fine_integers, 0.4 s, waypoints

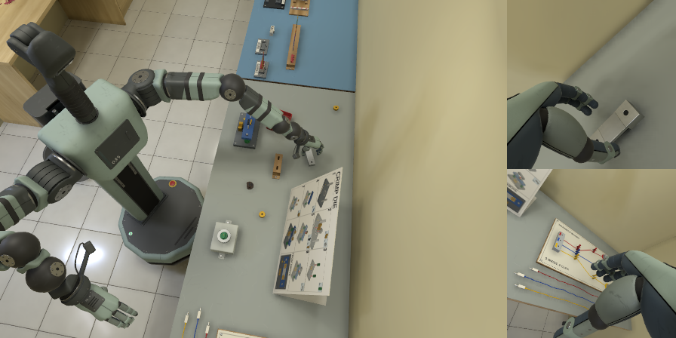R 479 -343 386, 0 0 -100, 100 0 0, 81, tips 13 -10 103, 18 89 104, 3 90 105, -11 90 102. L 619 494 43, 0 0 -100, -73 -68 0, 50, tips 13 -8 105, 20 -71 106, 5 -71 105, -8 -34 56. Base. Camera 800 -204 1241, -26 37 -89, 83 55 -1
47878,-34270,38647,-22213,-22207,27,8060,1253,-1034,10329,1775,8898,10428,330,8962,10528,-1055,8989,10218,61896,49361,4341,-28822,12496,9,5040,1262,-777,10483,1983,-7066,10557,510,-7089,10533,-848,-3366,5588,0,0,0

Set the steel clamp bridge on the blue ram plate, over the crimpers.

47851,-34268,38661,-22215,-22208,21,8060,1251,-1033,10330,1776,8897,10428,329,8961,10529,-1056,8988,10219,61901,49393,3215,-28768,12621,23,4207,1262,-1177,10483,1983,-6717,10557,510,-6639,10533,-847,-3366,5599,12,31,1
